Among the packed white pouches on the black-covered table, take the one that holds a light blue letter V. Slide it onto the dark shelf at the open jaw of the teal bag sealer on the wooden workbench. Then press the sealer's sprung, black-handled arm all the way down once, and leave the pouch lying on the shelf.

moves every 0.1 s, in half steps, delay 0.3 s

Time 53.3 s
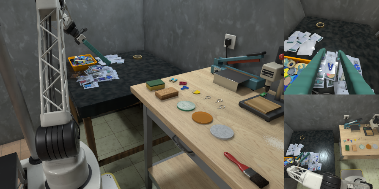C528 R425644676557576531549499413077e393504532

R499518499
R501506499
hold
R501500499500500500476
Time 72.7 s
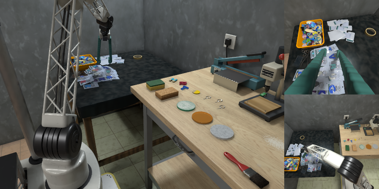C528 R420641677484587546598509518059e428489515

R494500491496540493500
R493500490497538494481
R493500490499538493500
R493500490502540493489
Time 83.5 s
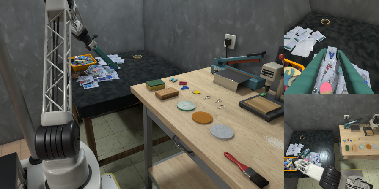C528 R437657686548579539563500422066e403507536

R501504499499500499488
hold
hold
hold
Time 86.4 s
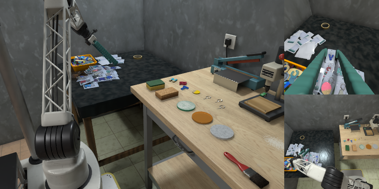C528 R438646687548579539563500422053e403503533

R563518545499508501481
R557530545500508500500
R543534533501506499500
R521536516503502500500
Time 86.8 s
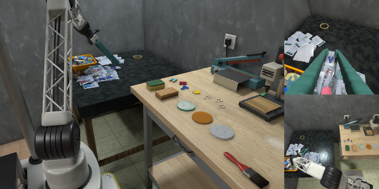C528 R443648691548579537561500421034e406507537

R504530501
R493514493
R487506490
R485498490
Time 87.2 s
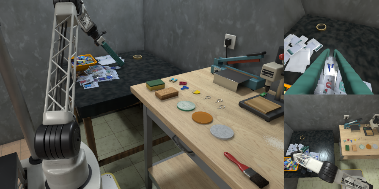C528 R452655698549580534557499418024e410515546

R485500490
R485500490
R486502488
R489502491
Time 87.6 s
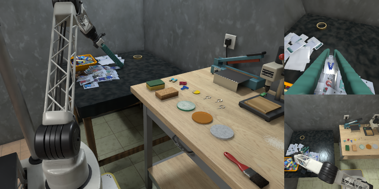C528 R450657696549580535558500418024e409514545

R492502491
R496502496
hold
hold
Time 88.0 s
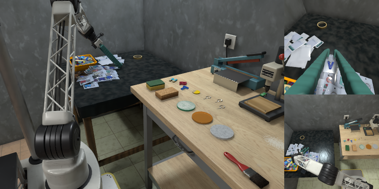C528 R447657694549580535558500418024e407513544

R497502500500502500500
R496502501500504500500
R493502501500504500500
R491502503500504500500
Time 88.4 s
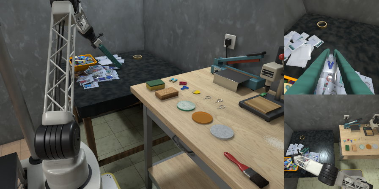C528 R447657694549580535558500418024e407513543

R490500507500504500500
R493502513500504500500
R495502515500504500500
R498502518
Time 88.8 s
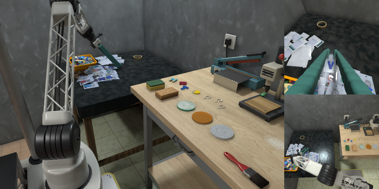C528 R445657694550580534556500417023e405514544

R500502517
R501500516
R500492508
R499482501501500499535
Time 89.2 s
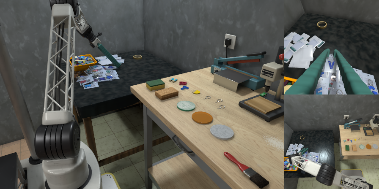C528 R444657697551580532553500415023e404517547

R490466490
R479460481501500499540
R468468475501500499540
R462482472501500499540
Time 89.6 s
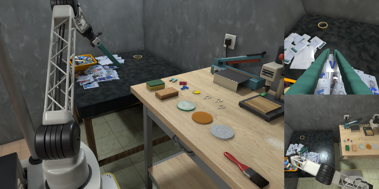C528 R444655699551580532553500415024e404518548

R468492475499500499537
R476498484
R489502491
hold
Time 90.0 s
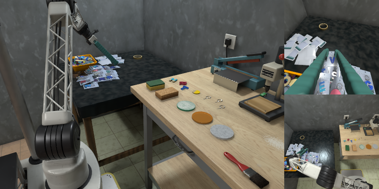C528 R438649694552579533554500416040e401513543

hold
hold
R500502497501496501491
R501506496500492503479
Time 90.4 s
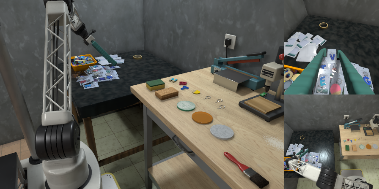C528 R435649692552579533554499416068e399513542

R502508493500490503500
R500510492499490504468
R499510493499490504500
R500512494499492504500
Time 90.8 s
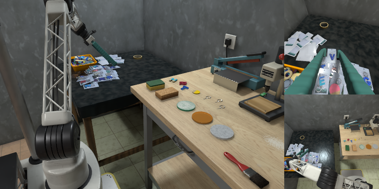C528 R435650692551579534556500417068e400511541

R500516494497494503500
R500514497
R501514499
R500510500
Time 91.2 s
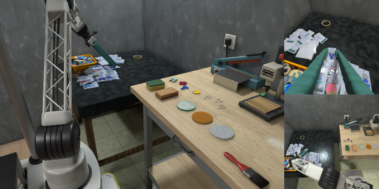C528 R435652690547581537561500421038e402508538

hold
hold
hold
hold
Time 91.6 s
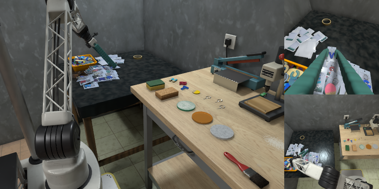C528 R435655690546581536562500422036e403509539

hold
R504502501
R507504504501500499500
R517504512
R524506519
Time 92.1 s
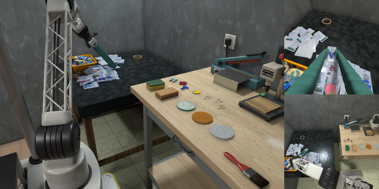C528 R435655690546581536562500422036e403509539

R531508523
R531506523
R536506523500502500500
R539504523
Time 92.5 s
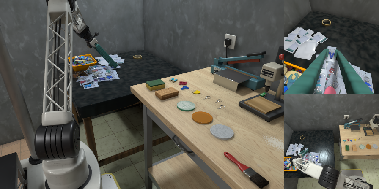C528 R438655692546581537562500422037e404510541

R544504519501506499500
R549504511503508500500
R554502498503514500500
R557502481501518499500
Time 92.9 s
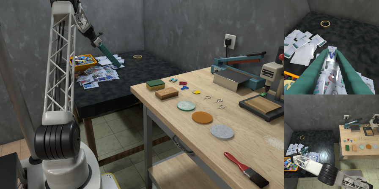C528 R444656697546581536561500421037e407514544

R556502466500520497500
R555502453500520497500
R549502444501520499500
R543502444500520500500
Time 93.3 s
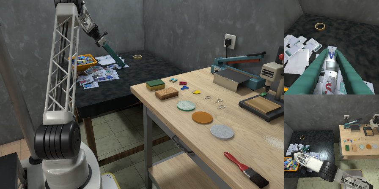C528 R455656697549581532554501416037e411516547

R533502457499516499500
R522502471499512499500
R510502485
hold
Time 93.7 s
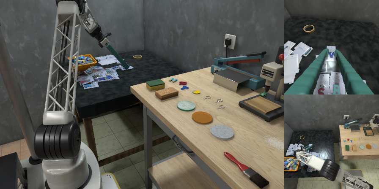C528 R465656686553581526542502409036e415513544

hold
hold
R500490500
R494478503499498499500
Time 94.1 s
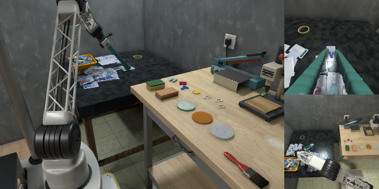C528 R468656682554581523537501407037e415512544

R469472511499488499500
R439478517497478500500
R418486521497470500500
R413496523500468500500
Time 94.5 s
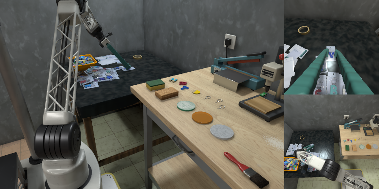C528 R468655682555581523537501407036e415512543

R432510519500474500500
R453522512499482501500
R477524505500490503500
R493518501
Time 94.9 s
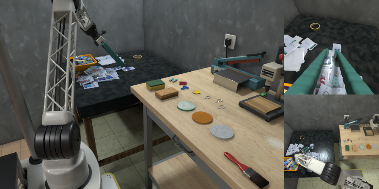C528 R453652687550581531554499416036e409509539

hold
R501504501
R501500499
hold
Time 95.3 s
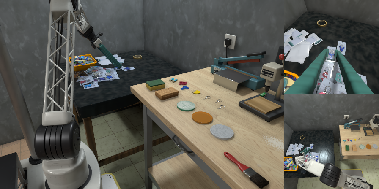C528 R446656688548581535561499421036e408509539

hold
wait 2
R501502501
R498502510501504501500
R494502517501510501500
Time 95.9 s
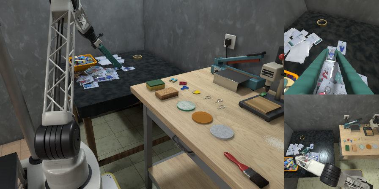C528 R446657688547581535561499421036e408509539

R488502528500514500500
R485502537500516500500
R481502546501514499500
R475504552501512499500
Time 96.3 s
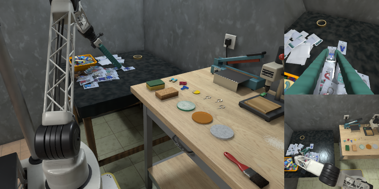C528 R446656691548581533557500418037e407510541

R469504552501510499500
R465506550503506500500
R460504539503504500500
R450504520501504501500
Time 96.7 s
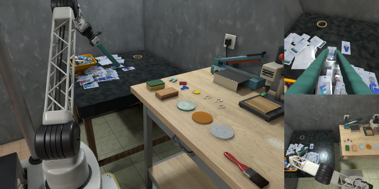C528 R441656700551581527549499413037e403522551

R442504500
R444504482501498504500
R450502474
R458502477500498506500
